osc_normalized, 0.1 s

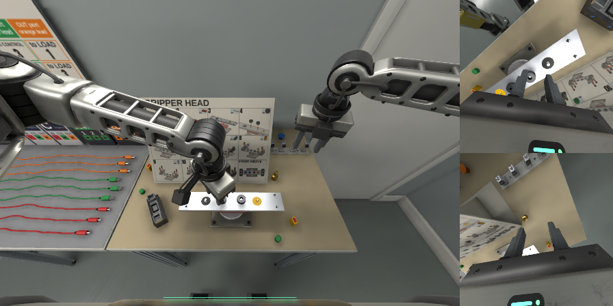R 428 -224 1037, 8 -3 -100, -30 -95 0, 46. L 310 41 963, 0 0 -100, 74 67 0, 34. Base. Head 0 49. Camera 118 0 1359, 66 0 -75, 0 -100 0

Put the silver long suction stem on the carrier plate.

[0.140, -0.035, -0.039, -0.008, -0.061, 0.101, 0.21, 0.001, 0.048, 0.014, 0.001, 0.000, 0.189, 0.38, 0.000, 0.000, 0.000, 0.000, 0.000]
